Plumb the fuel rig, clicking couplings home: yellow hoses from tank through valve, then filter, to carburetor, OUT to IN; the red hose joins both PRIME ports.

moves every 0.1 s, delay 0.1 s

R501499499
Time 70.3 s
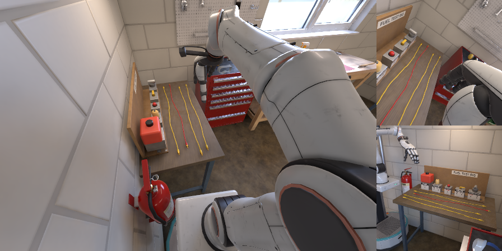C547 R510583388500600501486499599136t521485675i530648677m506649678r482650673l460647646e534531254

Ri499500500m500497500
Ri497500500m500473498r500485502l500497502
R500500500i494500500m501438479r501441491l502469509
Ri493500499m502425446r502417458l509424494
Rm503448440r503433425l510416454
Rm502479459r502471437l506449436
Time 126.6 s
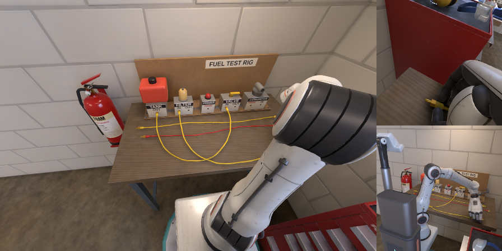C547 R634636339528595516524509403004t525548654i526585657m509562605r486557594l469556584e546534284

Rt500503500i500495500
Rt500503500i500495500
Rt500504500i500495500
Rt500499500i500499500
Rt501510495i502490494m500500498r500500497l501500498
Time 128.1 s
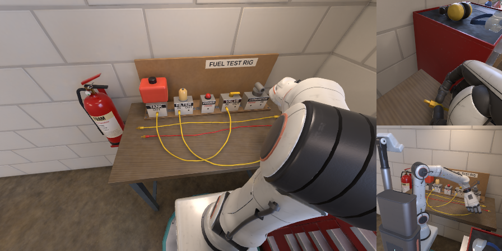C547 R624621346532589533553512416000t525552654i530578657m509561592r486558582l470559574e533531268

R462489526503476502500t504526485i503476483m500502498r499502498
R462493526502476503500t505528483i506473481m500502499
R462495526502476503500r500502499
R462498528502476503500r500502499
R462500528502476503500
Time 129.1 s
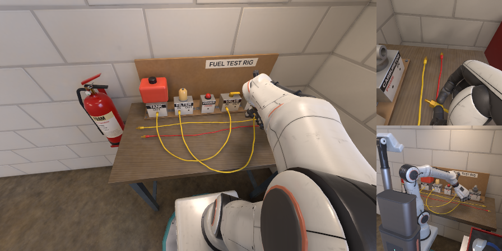C547 R580618377488588547598519490000t525552655i526578657m509564589r486561579l469559572e527532249

R474516536501478502500
R483516528501486502500
R492513519
R498507509
R500502503500500500500
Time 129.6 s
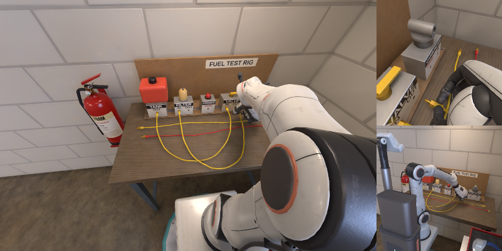C547 R569625391475587542597520516000t525552655i526578657m509564589r486561579l469559572e531531259

Rt504527484i505475483
Rt504523487i505479486m500501498r499501498l500501498
Rt503519490i504482489m500501497r499501497
Rt502515492i502486492r500502497l500501498
Rt502513493i502488493r500501500
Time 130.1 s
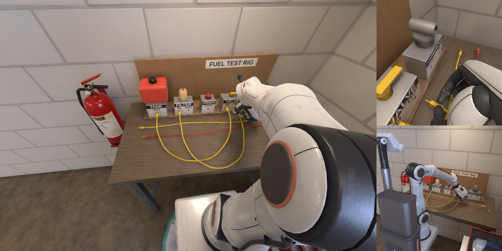C547 R569625392475587542597520516000t524552655i526578657m509565587r485561578l468560571e531531260

R500499500499500500500m500500501r500500501l501499501
R499498504496501500500
R498497508492501500500
R497497510489500499500t503515492i503485492m500499502r500500501
R497497510489500499500t503518490i504483489l501500501
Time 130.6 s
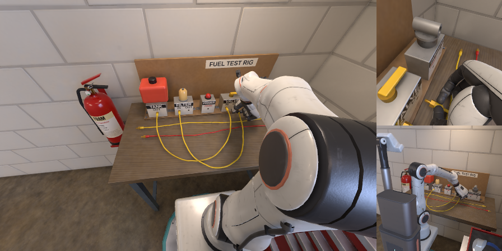C547 R569625393476590535597521513000t524552655i526578657m509565587r486562578l469560571e532531264

R498498509491500499500t503521488i504480487
R499499507494500500500t504524486i505478485
R500499505497500500500t504527484i505475483
R500499504t505528482i506474481
R500500503
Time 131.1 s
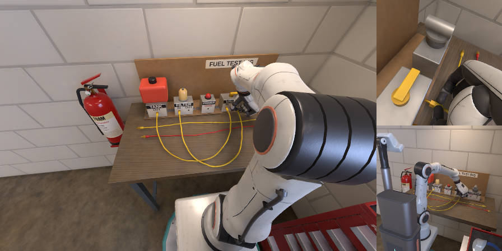C547 R568625396477594523597521510000t525552655i527578657m509564589r486562579l469560572e534531275

R500501501
R501501501
R501501501
R500500503
R499498504
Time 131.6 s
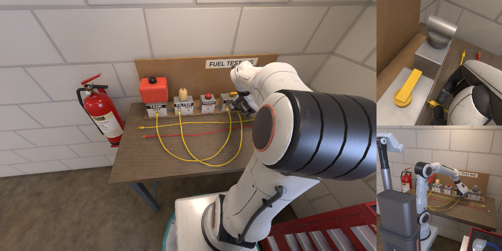C547 R568625398477594524597521510000t524552655i526578657m509564589r486562579l469560572e534531276

hold
hold
R500498506499500500500
R500498509498500500500
R499497510498501500500
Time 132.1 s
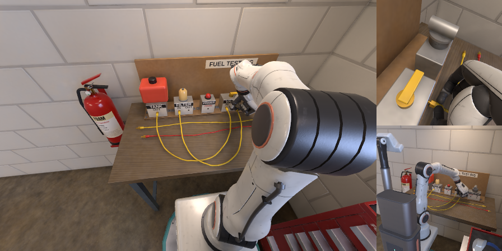C547 R568625399477595523597521510000t524552655i526578657m509564589r486562579l469560572e534531278

R499498510499502500500
R498498511500502500500t505528483i506473481
R498498512500502499500
R498498511
hold
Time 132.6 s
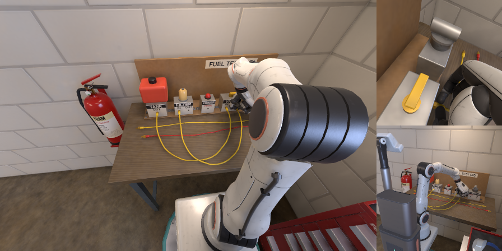C547 R568625402478595522598521506000t520553654i526579658m509564589r486562579l469560572e534532282

hold
R500499501
R500500497
R500500497
hold
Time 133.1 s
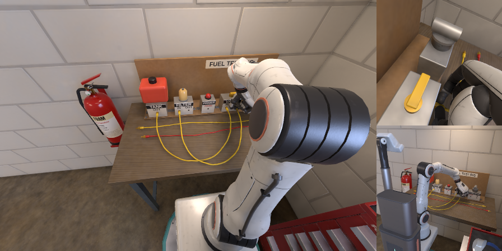C547 R568625401478595522598521506000t521553654i526578658m509564589r486562579l469560572e534532281

hold
Rt504515493i503485491
R500499499t500501500i500499500
R500499500t499499500i499501500
Rt499498500i499502500
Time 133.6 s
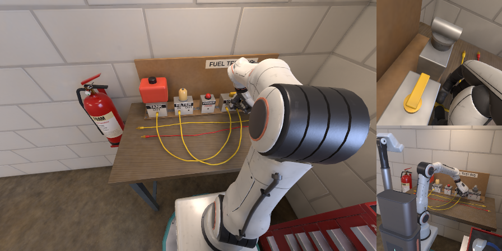C547 R568625401478595521598521506000t522553655i527579658m509564589r486562579l469560572e534532281

R500497500t500497499i499502499
R500494498t501497500i500503500
R501489493500504500500t502492500i499509499m500499506r500497504l501498504
R504483487500509499500t502492500i499510499m500499508r500498504l500498504
R513476481500516498500t502495500i499507499m500500508r500497509l501497508
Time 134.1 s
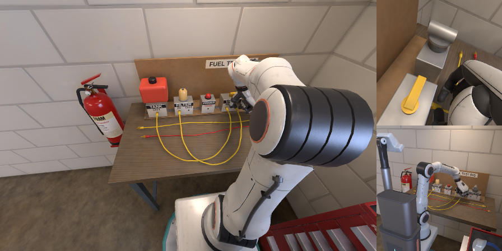C547 R568622399479595522598521502008t523546654i525587657m509563593r486560582l469558574e534532280

R522472478500523498500m499500508r500499506l500499505
R531476478499527497500m499499507l500500504
R537483480499527497500m500499506r500500503l501500502
R540491483499527497500i500499500m500500503l501500502
R543495485498528497500m500500502r500500503l501500502
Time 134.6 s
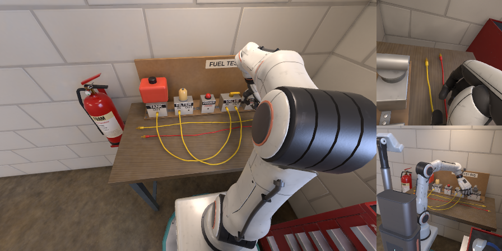C547 R584610389495596529590517460013t524543654i525591657m509562604r486558590l469556581e535532278

R544500487498528497500r500500503l500500502
R545503488499528497500r500499502
R545504489499527496500r500499502l501499501
R545506490499527496500l501499501
R543509490499527496500
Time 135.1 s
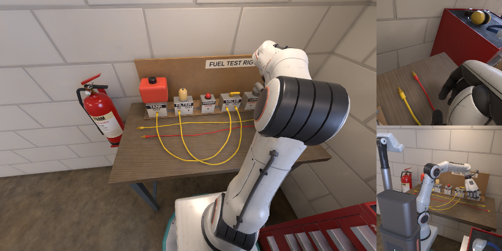C547 R606610383512596526563513423012t524543654i525591657m509562605r486557593l469556584e541535292

R544512490499528496500
R542517491499528497500
R536522492499525497500
R523523495499516497500
R511519497500506498500
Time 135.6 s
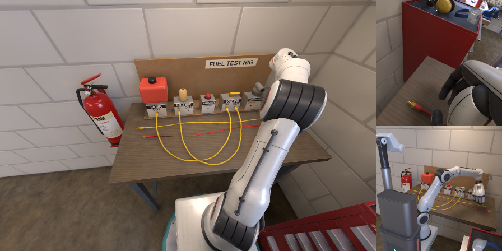C547 R631620378528595513515509401012t524543654i525591657m509562605r486557594l470555585e554546309

R503510498
hold
hold
hold
hold
hold
